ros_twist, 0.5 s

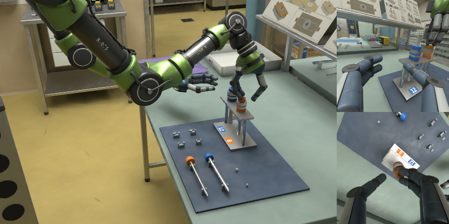R 650 -268 205, 1 1 -100, -46 89 0, 26, tips 0 -23 145, 12 20 145, -12 20 145. L 662 -62 158, 69 -72 1, -72 -69 0, 45, tips 0 31 145, 12 -30 146, -12 -30 146. Base. Camera -81 -1025 735, 43 75 -50, 86 -51 -2

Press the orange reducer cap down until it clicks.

right_twist: {linear: {x: -0.011, y: 0.000, z: 0.084}, angular: {x: -0.07, y: 0.06, z: 0.09}}
right_gripper: {position: 0.038}
right_thumb: {thumb_x: 0.000, thumb_y: -0.006, thumb_z: 0.000}
right_index: {index_x: 0.000, index_y: 0.011, index_z: 0.002}
right_middle: {middle_x: 0.000, middle_y: 0.011, middle_z: 0.001}
left_twist: {linear: {x: 0.003, y: -0.002, z: -0.002}, angular: {x: 0.00, y: 0.00, z: 0.00}}
left_gripper: {position: 0.045}
left_thumb: {thumb_x: 0.000, thumb_y: 0.000, thumb_z: 0.000}
left_index: {index_x: 0.000, index_y: 0.000, index_z: 0.000}
left_middle: {middle_x: 0.000, middle_y: 0.000, middle_z: 0.000}
cmd_vel: {linear: {x: 0.000, y: 0.000}, angular: {z: 0.000}}
